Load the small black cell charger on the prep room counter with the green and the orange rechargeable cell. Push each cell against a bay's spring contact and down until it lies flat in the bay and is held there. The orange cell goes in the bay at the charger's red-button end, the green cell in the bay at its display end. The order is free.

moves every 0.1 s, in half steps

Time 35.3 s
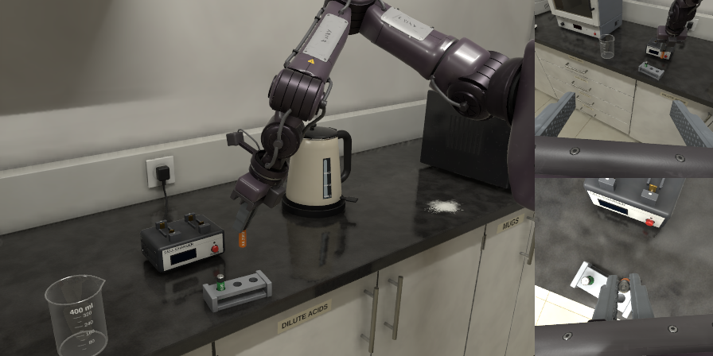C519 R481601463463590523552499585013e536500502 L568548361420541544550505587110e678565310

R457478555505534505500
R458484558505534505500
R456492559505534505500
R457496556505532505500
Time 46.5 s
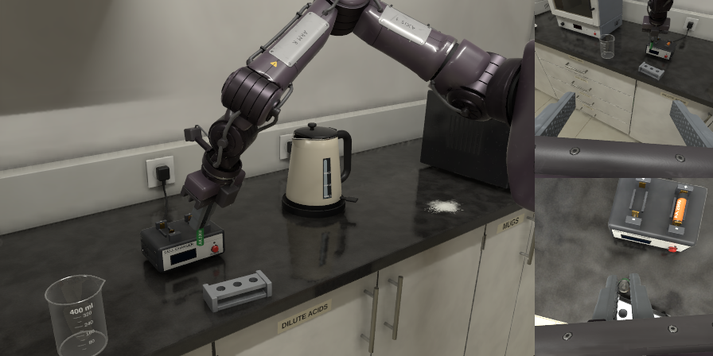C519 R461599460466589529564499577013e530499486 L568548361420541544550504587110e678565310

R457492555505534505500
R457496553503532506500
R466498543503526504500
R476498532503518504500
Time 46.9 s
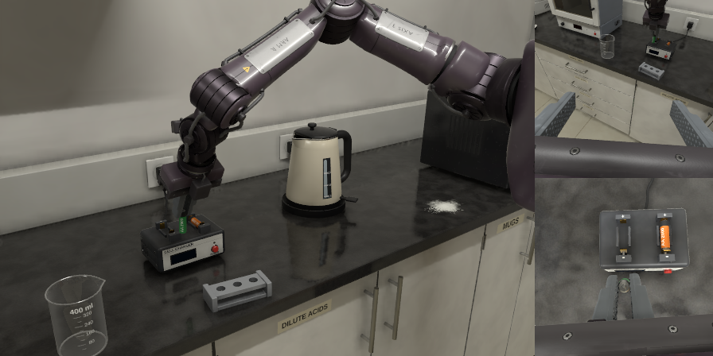C519 R452598471471587539580499560013e527503480 L568548361420541544550505587110e678565310

R488496516
hold
hold
hold
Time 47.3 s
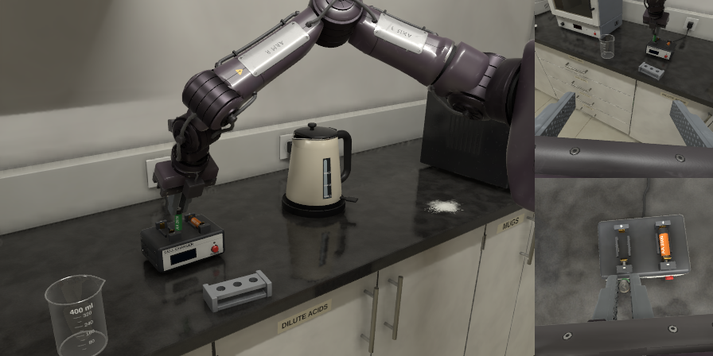C519 R450598473472587541582500557013e526504480 L568548361420541544550505587110e678565310

R502514502500502500500
R500530502
R501532504
R497524510
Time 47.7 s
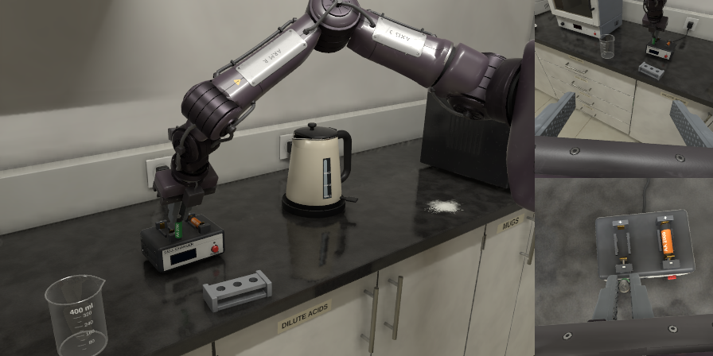C519 R449603473472587541583500556013e525506478 L568548361420541544550504587110e678565310

R488512526
R477502538
R476502542
R477504540
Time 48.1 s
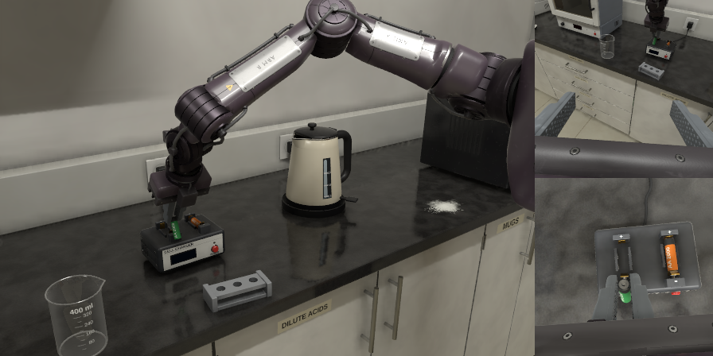C519 R445605480472587541583500556013e524509479 L568548361420541544550505587110e678565310

R479506537
R480512531
R486516526
R489518522
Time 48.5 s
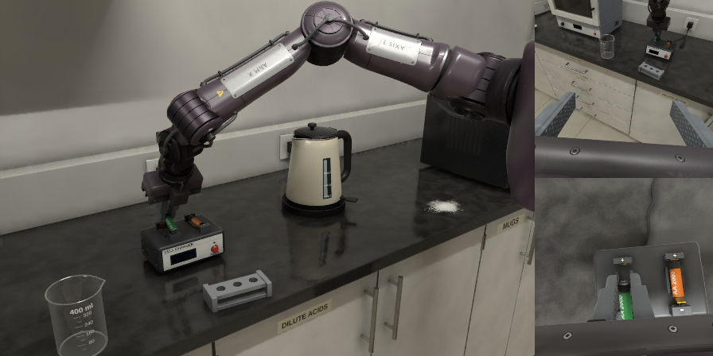C519 R440607486472587541583500556013e523513480 L568548361420541544550505587110e678565310

R492520517
R494522513
R497518508e494514485
R501514504e497502476
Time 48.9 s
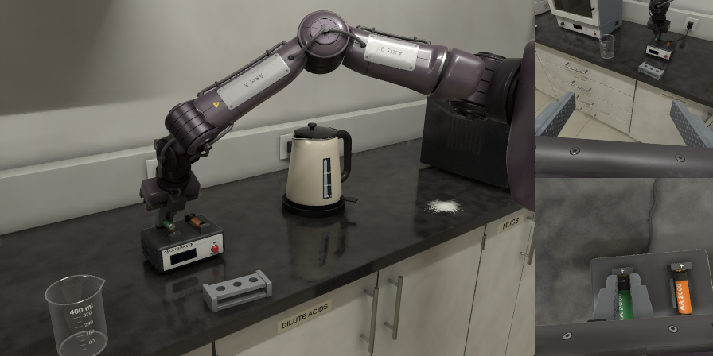C519 R438613490472587541583500556013e522516479 L568548361420541544550505587110e678565310

R502506500
hold
hold
hold
R504498499500500500510
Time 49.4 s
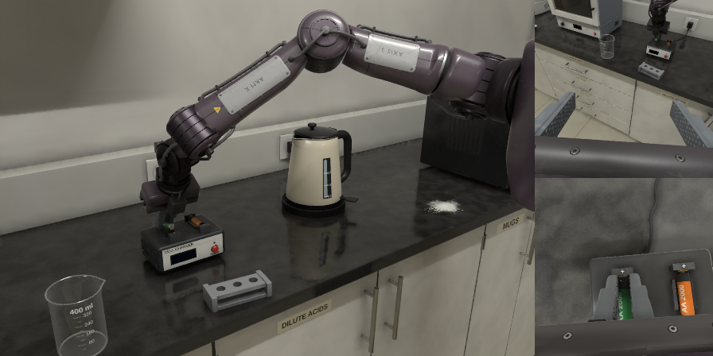C519 R438614490472587541583500556013e522516477 L568548361420541544550505587110e678565310

R504498499500500500505
hold
hold
R502496500
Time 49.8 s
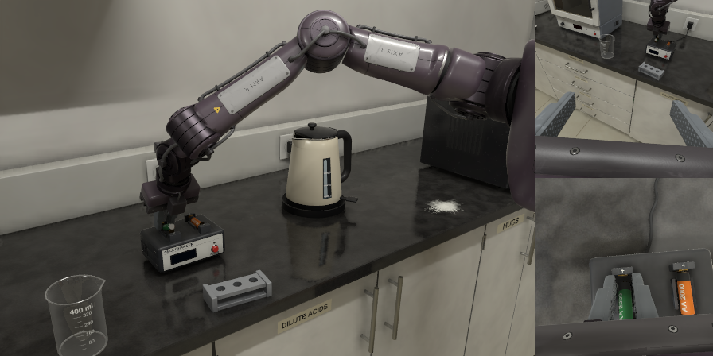C519 R438614490472587541583500556018e522516477 L568548361420541544550505587110e678565310

R506486497
R509476495
R512468488
R516466482500500500491
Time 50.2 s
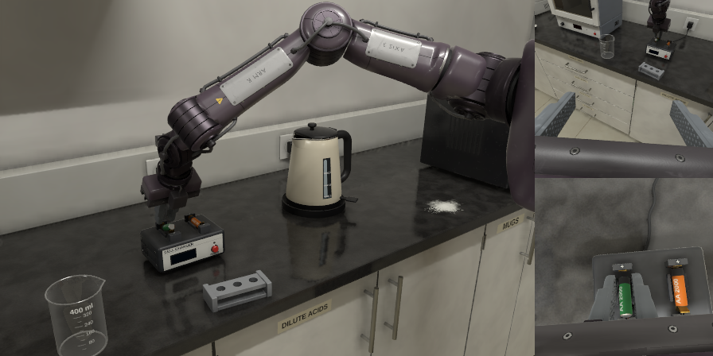C519 R440609488472587541583500556011e523512478 L568548361420541544550505587110e678565310

R520472473
R524480470
R521494475
R516508482
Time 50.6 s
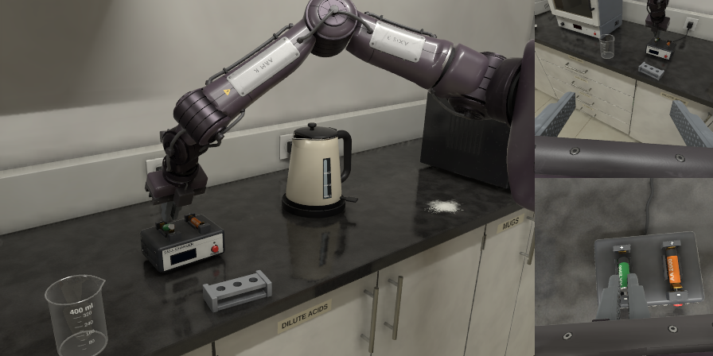C519 R443606482472587541582500557008e524508477 L568548361420541544550505587110e678565310

R507516495
R499516506
R497508510
R497498510
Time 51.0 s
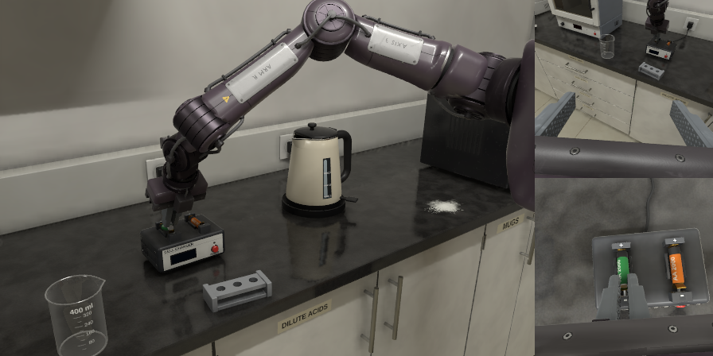C519 R443609483472587541583500556008e523510477 L568548361420541544550505587110e678565310

R495492511
R496494513
R497504508
R501514504
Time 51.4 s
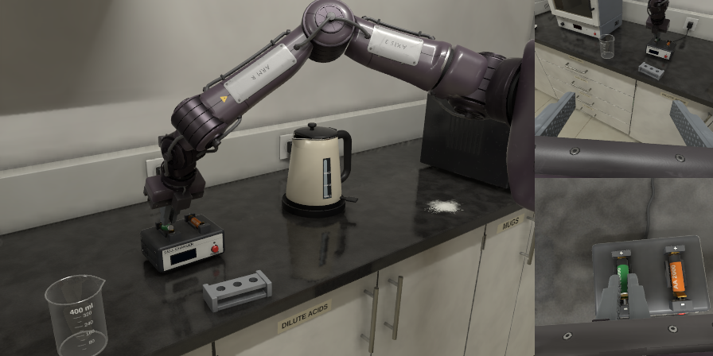C519 R442610485472587541583500556008e523511477 L568548361420541544550505587110e678565310

R502518500
R506520499
R506522499
R504520499
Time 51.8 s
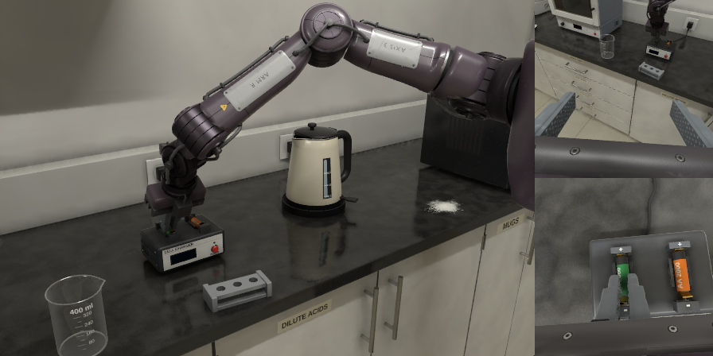C519 R442613485472587541583500556008e522513476 L568548361420541544550505587110e678565310

hold
hold
hold
R504492499
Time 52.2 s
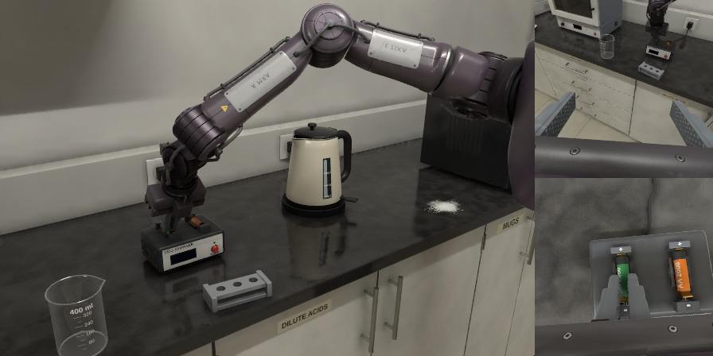C519 R442613485471586542583500556008e522513476 L568548361420541544550505587110e678565310

R507470495
R512442488500500500500
R525426478500500500540e514466516
R538424466500500500540e517464518
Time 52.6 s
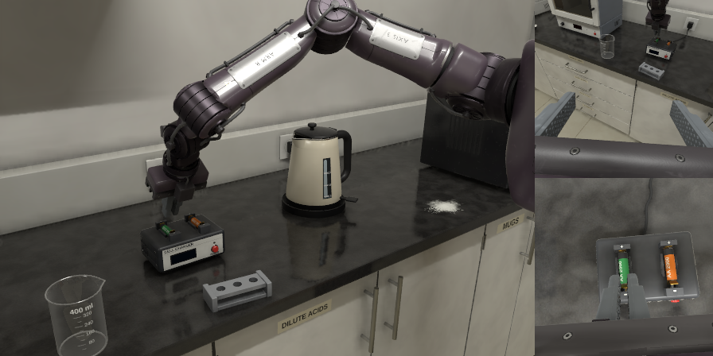C519 R445601481472587541582500557008e525507479 L568548361420541544550505587110e678565310

R547430461500500500540
R548436457500500500540
R549442459502500500540
R540454466502500500540
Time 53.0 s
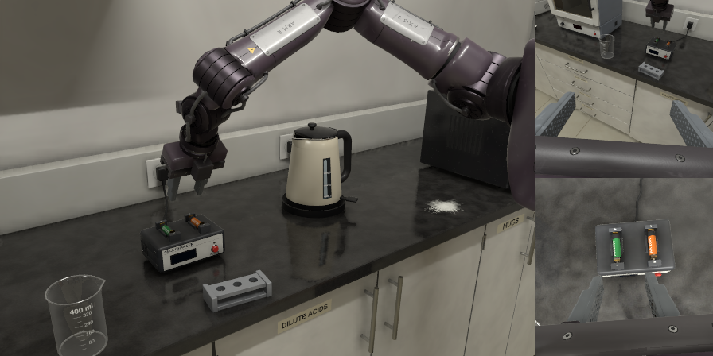C519 R455588471471586541582500557048e530497482 L568548361420541544550505587110e678565310

R529468476500500500530
R517484490
R506494499
hold
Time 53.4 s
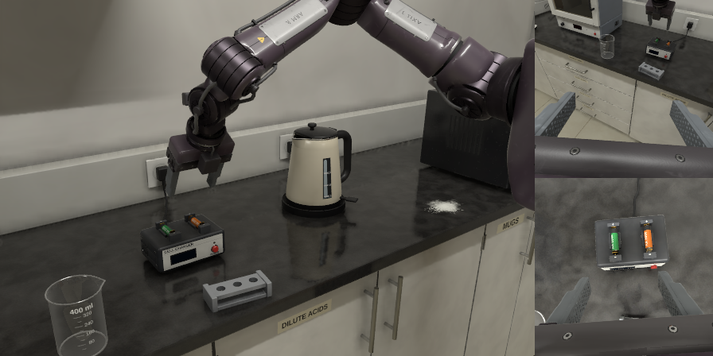C519 R458584469471586541582500557077e532494482 L568548361420541544550505587110e678565310

hold
hold
hold
hold
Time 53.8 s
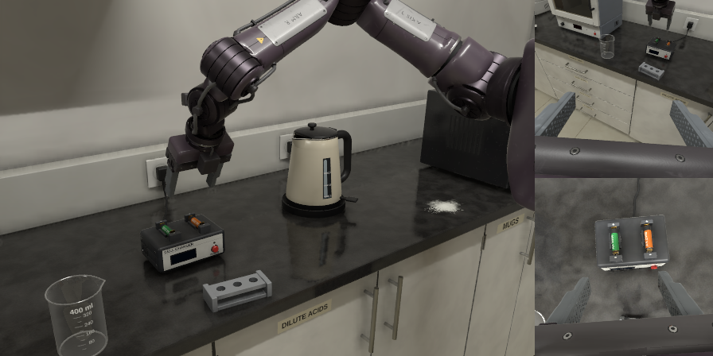C519 R458585469472587541582500557077e532494482 L568548361420541544550505587110e678565310

hold
hold
hold
hold
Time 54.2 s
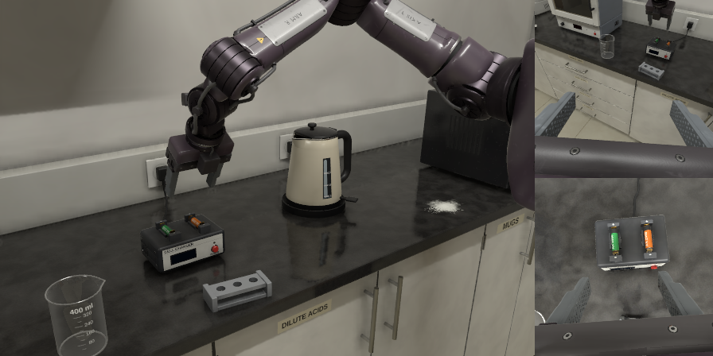C519 R458585469472587541582500557077e532494482 L568548361420541544550505587110e678565310

done
